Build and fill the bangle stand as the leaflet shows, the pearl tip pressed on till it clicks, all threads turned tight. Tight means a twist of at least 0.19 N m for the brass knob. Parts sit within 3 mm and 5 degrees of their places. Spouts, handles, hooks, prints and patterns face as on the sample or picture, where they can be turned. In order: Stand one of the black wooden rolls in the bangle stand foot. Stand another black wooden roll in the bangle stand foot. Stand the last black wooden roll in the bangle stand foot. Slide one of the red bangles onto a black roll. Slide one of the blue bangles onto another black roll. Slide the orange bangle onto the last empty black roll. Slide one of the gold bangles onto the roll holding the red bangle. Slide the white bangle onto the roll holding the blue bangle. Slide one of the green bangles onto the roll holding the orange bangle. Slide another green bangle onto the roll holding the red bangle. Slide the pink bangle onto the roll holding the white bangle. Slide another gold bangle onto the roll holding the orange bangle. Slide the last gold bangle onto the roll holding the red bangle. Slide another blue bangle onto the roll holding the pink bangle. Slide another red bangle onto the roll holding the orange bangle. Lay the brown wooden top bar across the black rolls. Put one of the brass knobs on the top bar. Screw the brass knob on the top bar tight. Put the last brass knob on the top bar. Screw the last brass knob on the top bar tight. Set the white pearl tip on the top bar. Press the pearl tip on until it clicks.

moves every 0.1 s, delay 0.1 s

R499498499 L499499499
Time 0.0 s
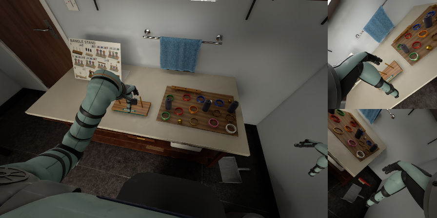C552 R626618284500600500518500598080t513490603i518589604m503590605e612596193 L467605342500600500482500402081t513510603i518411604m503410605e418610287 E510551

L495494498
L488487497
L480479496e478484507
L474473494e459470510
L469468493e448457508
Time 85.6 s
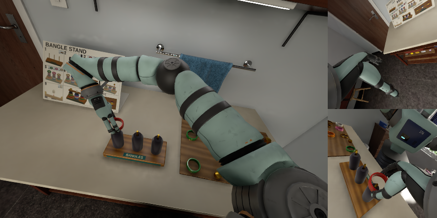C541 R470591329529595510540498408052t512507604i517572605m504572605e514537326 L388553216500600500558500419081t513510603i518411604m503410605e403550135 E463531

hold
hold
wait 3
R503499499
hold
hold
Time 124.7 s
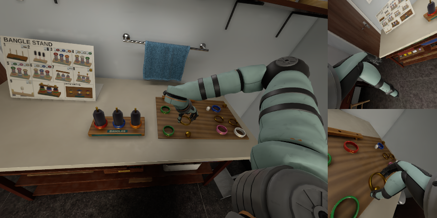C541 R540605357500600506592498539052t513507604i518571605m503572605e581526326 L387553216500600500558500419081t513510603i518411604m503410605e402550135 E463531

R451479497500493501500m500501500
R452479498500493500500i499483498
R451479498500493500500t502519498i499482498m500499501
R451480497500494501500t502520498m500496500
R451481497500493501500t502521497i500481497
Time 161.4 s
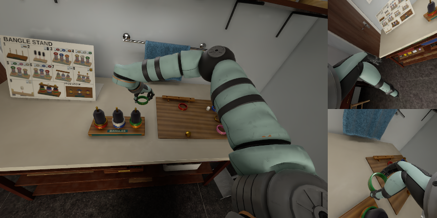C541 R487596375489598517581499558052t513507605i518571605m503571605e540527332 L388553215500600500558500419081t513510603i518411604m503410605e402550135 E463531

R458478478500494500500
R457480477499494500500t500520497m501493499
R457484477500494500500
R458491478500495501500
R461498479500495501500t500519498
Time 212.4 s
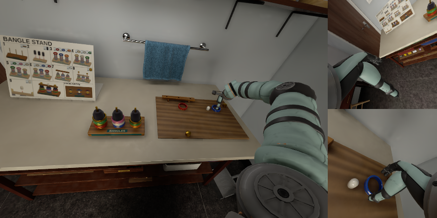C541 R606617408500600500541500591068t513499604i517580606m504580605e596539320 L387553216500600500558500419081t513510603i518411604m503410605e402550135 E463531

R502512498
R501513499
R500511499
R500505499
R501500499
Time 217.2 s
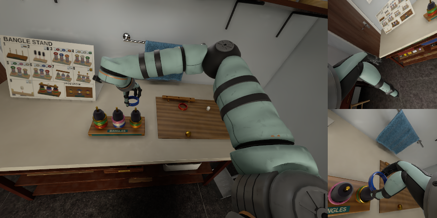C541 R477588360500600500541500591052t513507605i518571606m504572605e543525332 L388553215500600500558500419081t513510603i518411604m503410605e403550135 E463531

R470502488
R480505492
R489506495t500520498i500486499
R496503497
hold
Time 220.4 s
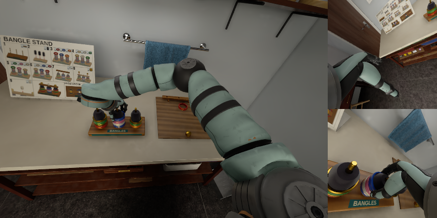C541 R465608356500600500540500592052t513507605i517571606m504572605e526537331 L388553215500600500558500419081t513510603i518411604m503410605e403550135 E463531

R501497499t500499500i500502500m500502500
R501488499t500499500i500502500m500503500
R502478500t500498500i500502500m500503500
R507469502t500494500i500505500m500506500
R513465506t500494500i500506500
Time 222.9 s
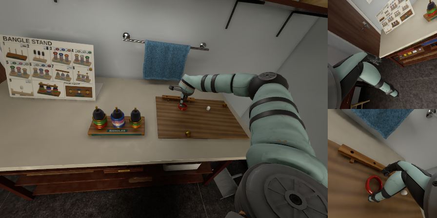C541 R548615403500600500540500592068t513498605i518580606m504579605e582538328 L388552215500600500558500419081t513510603i518411604m503410605e402550135 E463531

R505504502
hold
hold
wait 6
R500499498
hold
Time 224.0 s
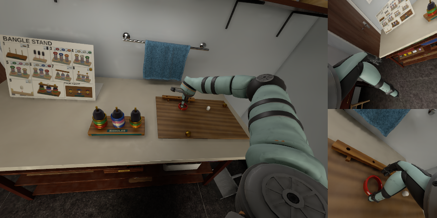C541 R550617404500600500540500592068t513498605i518580606m504579605e582540328 L388552215500600500558500419081t513510603i518411604m503410605e402550135 E463531

hold
R500498499
hold
R500499499
R501505499
R501512499
R501513499
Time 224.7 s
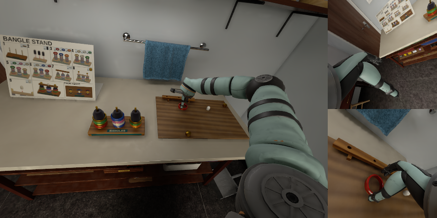C541 R550619403500600500540500592068t513498605i518580606m504579605e582541329 L388552215500600500558500419081t513510603i518411604m503410605e402550135 E463531

R501510499
R500505499
hold
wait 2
Rt500505500i500495500m500495500
R501499499t500510500i500490500
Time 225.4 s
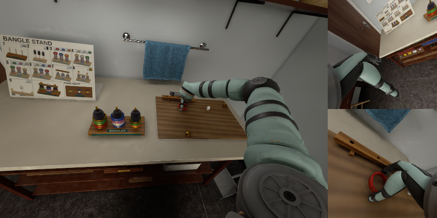C541 R550623403500600500540500592068t513499605i518580606m504579605e581543329 L388552215500600500558500419081t513510603i518411604m503410605e402550135 E463531

Rt500506500i500496500m500495500
Rt500504500i500496500m500495500
Ri500499500m500499500
Rt500509500i500494500m500498500
Rt501517499i500490499m500496499
Rt501519498i500488499m500495499
Rt501519498i500486499m500492499
Rt501519497
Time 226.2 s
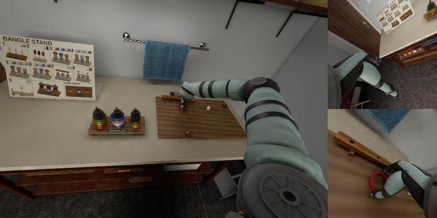C541 R550624403500600500540500592052t513508605i518572605m504573605e581543329 L388552215500600500558500419081t513510603i518411604m503410605e402550135 E463531

Ri499486499
hold
hold
R500490499t501516498i500489499m500494499
R499481498t500514499i500490499m500495499
R491476493t500512500i500491500m500496500
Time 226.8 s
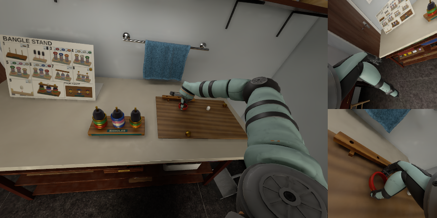C541 R550622403500600500540500592052t513507604i518572605m504572605e581542329 L388552215500600500558500419081t513510603i518411604m503410605e402550134 E463531

R483475486t500511500i499493500
R473474480t500510500m500497500
R466474475t501515498i499490499m500495499
R462475472t501520498i500487499m500494499
R461476472e485488504
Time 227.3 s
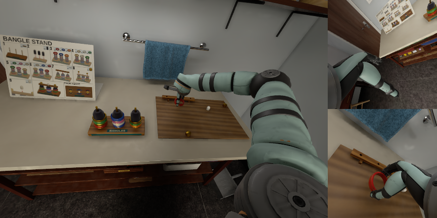C541 R539609395500600501540500592052t513507605i517572605m503572605e582536328 L388552215500600500558500419081t513510603i518411604m503410605e402549135 E463531

R460476472499501500500t501520498i500487499m500493499e481487505 Le501497499
R460476471t501519498
R460478470t501518498i499488499m500494499
R459477471500500500500t501517498i499489499
R459479471
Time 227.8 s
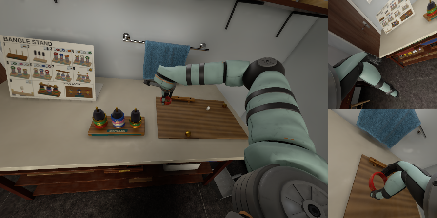C541 R516597380500600500541500591052t513507605i518571605m503572605e573529330 L387553216500600500558500419081t513510603i518411604m503410605e403549134 E463531

R460480471t501516498
R461484471m501495499
R462488472t501516499
R467495476t501515499i500490500
R473501480t501514499i500491500m500496500
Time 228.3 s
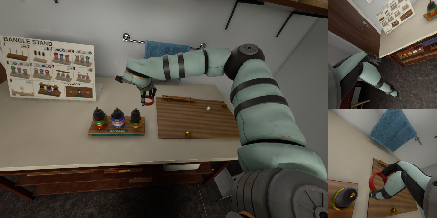C541 R494588364500600501541499591052t513507604i517571605m504571605e556524332 L388553216500600500558500419081t513510603i518411604m503410605e403549134 E463531

R482504486
R490505492t501517499i499489499m500495500
R497503496t501519498i499488499m500494499
hold
R501499500
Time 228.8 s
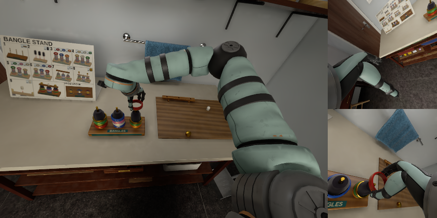C541 R484590358500600500541500591052t513507604i517571606m504572605e547525332 L388553215500600500558500419081t513510603i518411604m503410605e403549134 E463531

R501499500t501518498
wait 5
R502499500
Rt500517498i500489499
hold
hold
R501506500
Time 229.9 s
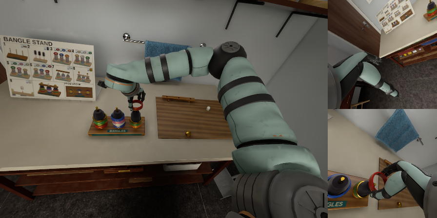C541 R485591358500600500541500591052t513507604i518571605m503571605e547525332 L388553215500600500558500419081t513510603i518411604m503410605e403549134 E463531

R501515500t501516498i499490499m501495499
R501522499t501515499i499491499
R501526499
R501526500t501514499
R501523500i500492500m500496500
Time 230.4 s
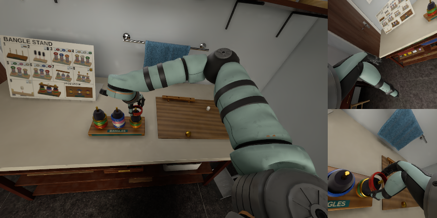C541 R484600358500600500541500591052t512507604i517571605m504571605e545530334 L388553215500600500558500419081t513510603i518411604m503410605e403549134 E463531

R501517499
R501511499
R502505499
Rt501516499i499489499m500494499
R501498500
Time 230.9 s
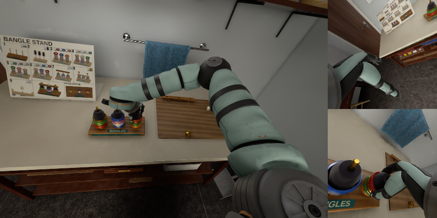C541 R484609358500600500541500591052t513507604i518572605m504572605e544535335 L388553215500600500558500419081t513510603i518411604m503410605e403549134 E463531

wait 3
Rt501508500i500495500m500498500
R502498500t500501500i500500501m500500501
Rt500499500i500501500m500501500
R502497500t500498500i500501500m500502500
R501489499t500498500i500502499m500502499
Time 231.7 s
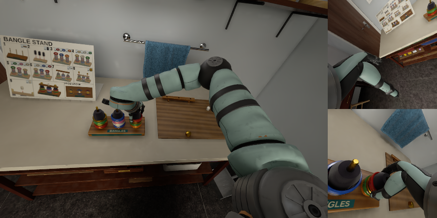C541 R485609358500600500541500591055t513505604i517573606m503573606e544535335 L388553215500600500558500419081t513510603i518411604m503410605e403549134 E463531

R502479500t500498500i500503500m500503500
R506470501t500494500i500507500m500506500
R512469503500499500500
R527482509500497500500t500496500i500503500
R543498515500494500500i500501500
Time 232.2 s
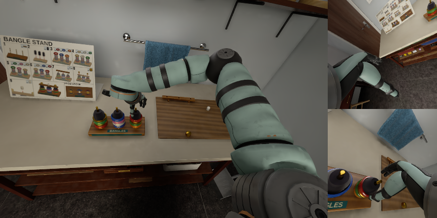C541 R487598359500600500540500592066t513500605i518579606m503578605e548528333 L388553215500600500558500419081t513510603i518411604m503410605e403549134 E463531

R550506519500493500500
R550509520500493500500
R547511524500492500500
R542511529500492500500
R536511534500492500500
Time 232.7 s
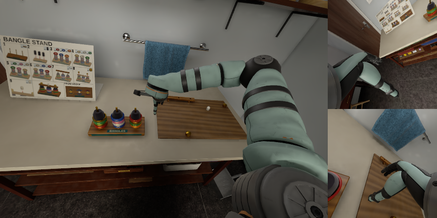C541 R511601369500600500527500596069t513498604i518580605m503579605e573530330 L387553215500600500558500419081t513510603i518411604m503410605e402549134 E463531

R531511540500492500500
R526511545500491500500
R521510547501492500500
R518510548501492500500
R518509547501492500500
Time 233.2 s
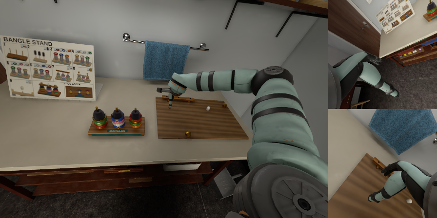C541 R528608392500600499512501599069t513498604i518580605m503579605e581535328 L387553216500600500558500419081t513510603i518411604m503410605e402549134 E463531

R520507545501493500500
R523506541501493501500
R523505533501494501500
R521504525501496500500
R515504516
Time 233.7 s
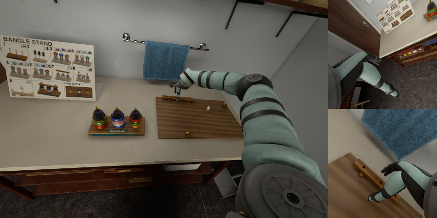C541 R540612415500600499498501600069t513498604i518580605m503580605e576543331 L387553215500600500558500419081t513510603i518411604m503410605e403549134 E463531

R509505509501499500500
R504503504
hold
hold
hold
hold
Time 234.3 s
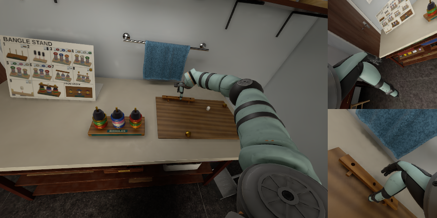C541 R545615421500600500496500600069t513498604i518580605m503580605e573547332 L387553215500600500558500419081t513510603i518411604m503410605e403549134 E463531

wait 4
R499498498
hold
hold
R500498499
hold
R500499499t500503500i500498500m500497500
R501505499t500508500i500492500m500492500
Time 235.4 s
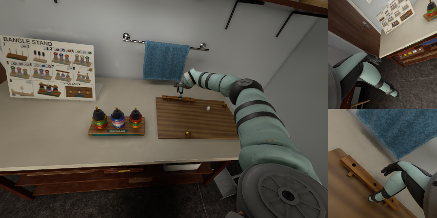C541 R544615420500600500496500600069t513498604i518580605m503579605e573547332 L387553215500600500558500419081t513510603i518411604m503410605e403549134 E463531

R501511499t500512500i500489500m500488500
R500513500t500512500i500489500m500489500
R501511499t500503500i500499500m500499500
R501505499t500509499i500495499m500497499
R501501499t500502500i500497500m500498500
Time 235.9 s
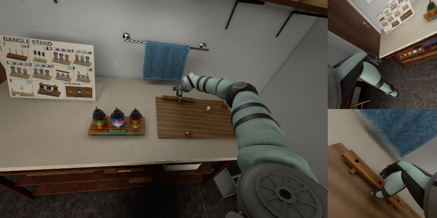C541 R544621421500600500496500600046t513510605i518569606m503569605e572550333 L387553215500600500558500419081t513510603i518411604m503410605e403549134 E463531

Rt500505500i500495500
R500498498t500499500i500499500
hold
hold
Rt500502500i500497500m500497500
Rt500508500i500491500m500491500
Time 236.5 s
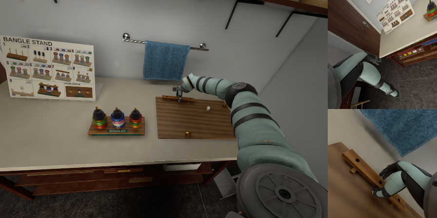C541 R544621421500600500496500600040t513513604i518566605m503566605e572551333 L387553215500600500558500419081t513510603i518411604m503410605e403549134 E463531

Rt500503500i500496500m500496500
Rt500508499i500496499m500498499
Rt500501500i500498500m500498500
Rt500503500i500496500m500495500
Rt500502500
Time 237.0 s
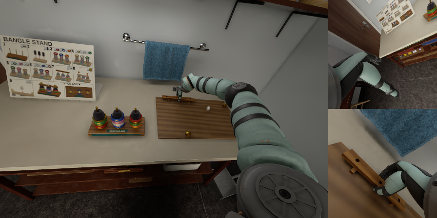C541 R544621421500600500496500600027t513520604i518559605m504560605e572551333 L387553215500600500558500419081t513510603i518411604m503410605e403549134 E463531

Rt500503500i500496500m500496500
Rt500504499i500498499m500499499
Rt501514496i500492498m500496498
Rt502524492i500486495m500493497
Rt502525491i499485495m500491497
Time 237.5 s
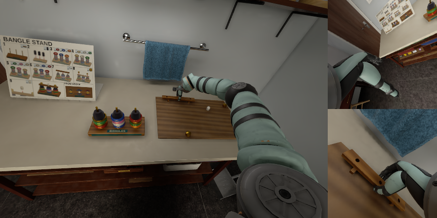C541 R544621421500600500496500600022t513521604i518556605m504556605e572551333 L387553215500600500558500419081t513510603i518411604m503410605e403549134 E463531

Ri499484495m500490497
hold
hold
Rt503524491i500484494
hold
R501497499t502522492i500485495m501492497
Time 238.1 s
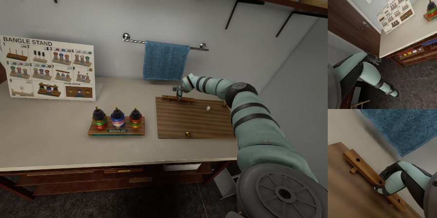C541 R544621421500600500496500600020t513523604i517555605m503556605e572551333 L387553215500600500558500419081t513510603i518411604m503410605e403549134 E463531

R501490499i499486496
R499483498t502522493
R491480492t502521493
R483478484t502520493i499487495
R473480476499499500500t501519494
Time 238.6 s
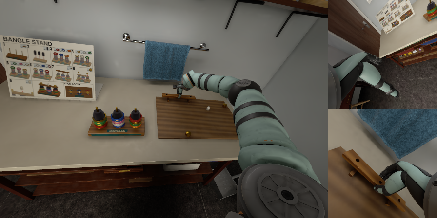C541 R543616419500600500496500600020t513522604i517555605m504556605e573547332 L387553215500600500558500419081t513510603i518411604m503410605e402549134 E463531

R466482471i500488496m500493497
R463484469
R462485467500499500500t502521493i500487496
R461485466
R461485467499499501500m500492497
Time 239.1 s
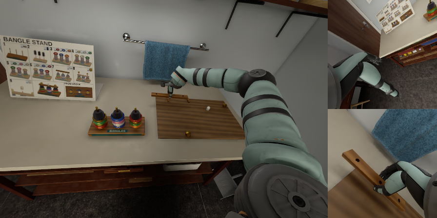C541 R524607405500600500494500600020t513522604i518555605m503556605e575538331 L387553215500600500558500419081t513510603i518411604m503410605e403549134 E463531

R462486467499499501500e486490503
R462486467500499500500t502522492i500486495e483489503
R461486467500499500500
R461486467499499500500
R462487467499499500500
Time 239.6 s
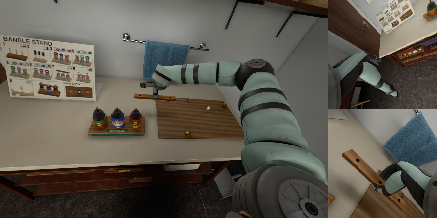C541 R502600387500600501493499600020t513522604i518555605m503556605e569532332 L388553215500600500558500419081t513510603i518411604m503410605e403549134 E463531

R462487467500498500500
R462487468
R462487468
R463488468499499500500
R466489470
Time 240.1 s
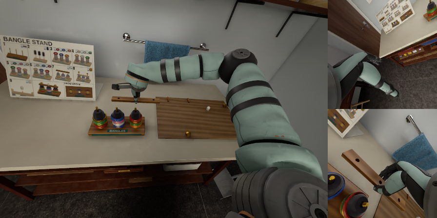C541 R481593369500600500491500600020t513522604i518555605m503556605e554528333 L388553215500600500558500419081t513510603i518411604m503410605e403549134 E463531

R471492475
R477495479
R484499485
R490501491500499501500
R496501495
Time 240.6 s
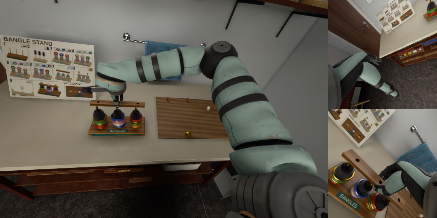C541 R466591356500600500490500599020t513522604i518555605m503556605e541525332 L388553215500600500558500419081t513510603i518411604m503410605e403549134 E463531

hold
hold
hold
hold
R501498500
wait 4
R502499500
R503499501
